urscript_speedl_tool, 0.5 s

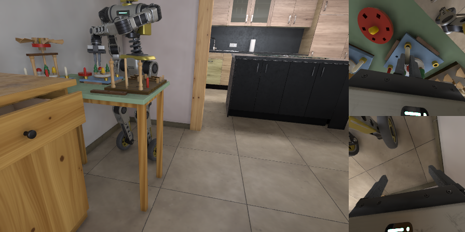R -505 562 1857, 7 100 4, -91 5 41, 110. L -524 151 1350, 3 98 -19, 99 0 17, 12. Base. Camera 1032, 1 36 93, 100 -4 0

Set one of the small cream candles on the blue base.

speedl(in_tool([0.000, 0.000, 0.000, 0.00, 0.00, 0.00]), a=5) # right
rq_move(0) # right
speedl(in_tool([0.003, 0.001, 0.019, 0.00, 0.00, 0.00]), a=5) # left
rq_move(255) # left
set_base([0.000, 0.000, 0.000])
